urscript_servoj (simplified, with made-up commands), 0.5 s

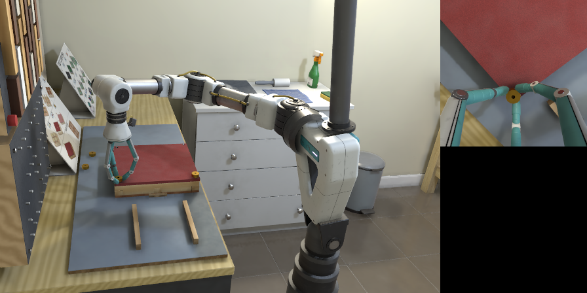R joints 100 53 -83 84 -90 99 100, 606 -290 78, 0 0 -100, -36 93 0, 18, tips 0 -15 199, 14 1 198, -11 12 199. Torso joints 240. Base. Camera 625 943 784, -25 -87 -43, -97 24 7
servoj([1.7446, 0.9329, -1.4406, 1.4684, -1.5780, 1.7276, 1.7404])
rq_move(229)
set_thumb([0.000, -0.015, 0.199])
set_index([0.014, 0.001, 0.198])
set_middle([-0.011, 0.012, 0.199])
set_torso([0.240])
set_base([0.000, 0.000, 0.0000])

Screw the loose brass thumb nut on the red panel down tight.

servoj([1.7376, 0.9168, -1.4288, 1.4548, -1.5837, 1.7386, 2.4933])
rq_move(250)
set_thumb([0.001, 0.006, 0.191])
set_index([-0.015, 0.005, 0.188])
set_middle([0.003, -0.017, 0.189])
set_base([0.000, 0.000, 0.0005])
